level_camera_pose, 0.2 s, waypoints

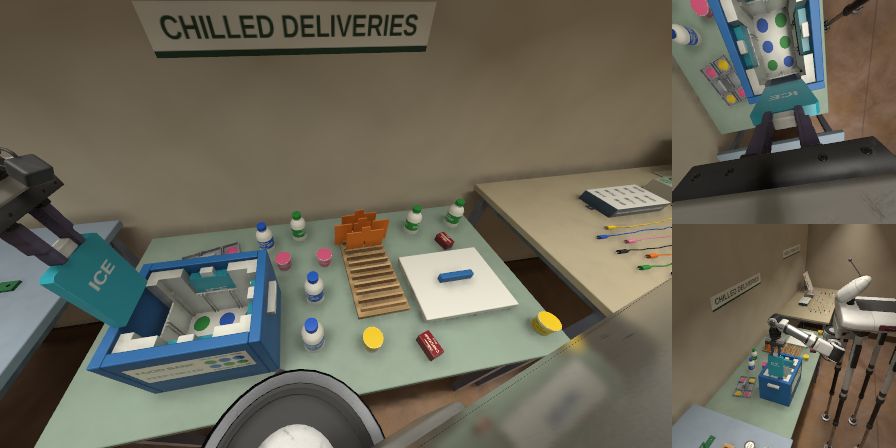R -411 260 217, 1 100 -1, 16 -1 -99, 30. Base. Camera 660, 0 70 72, 100 0 0
R397565304501600499516499401030 B500500500

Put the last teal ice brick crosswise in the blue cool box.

R398567304501600499516499401021
